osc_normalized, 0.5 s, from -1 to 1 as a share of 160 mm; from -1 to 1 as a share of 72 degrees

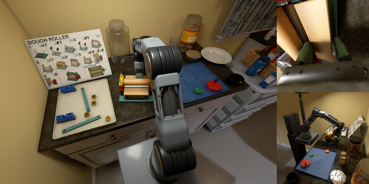R 525 -36 80, -36 12 -93, 88 -30 -38, 56. Base. Camera 12 142 602, 59 -20 -78, -32 -95 0

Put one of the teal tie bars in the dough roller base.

[0.069, 0.071, 0.294, -0.005, -0.013, -0.040, -0.18, 0.000, 0.000, 0.000]
